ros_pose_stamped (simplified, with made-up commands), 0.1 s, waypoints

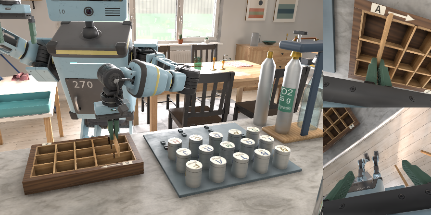R 345 -198 390, 0 0 -100, 0 -100 0, 110. L 516 174 98, -7 -2 -100, 36 -93 0, 4. Base. Camera 1319 356 505, -94 -2 -35, -3 100 1
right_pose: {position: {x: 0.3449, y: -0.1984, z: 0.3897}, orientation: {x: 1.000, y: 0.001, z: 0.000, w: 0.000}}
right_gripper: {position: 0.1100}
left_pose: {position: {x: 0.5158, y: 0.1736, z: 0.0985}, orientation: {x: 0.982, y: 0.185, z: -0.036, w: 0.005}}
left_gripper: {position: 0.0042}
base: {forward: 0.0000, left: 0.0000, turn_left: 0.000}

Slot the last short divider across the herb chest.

right_pose: {position: {x: 0.3452, y: -0.1972, z: 0.3900}, orientation: {x: 1.000, y: 0.000, z: 0.001, w: 0.000}}
left_pose: {position: {x: 0.5180, y: 0.1676, z: 0.0955}, orientation: {x: 0.984, y: 0.177, z: -0.036, w: 0.004}}
left_gripper: {position: 0.0002}
base: {forward: -0.0003, left: 0.0003, turn_left: 0.000}
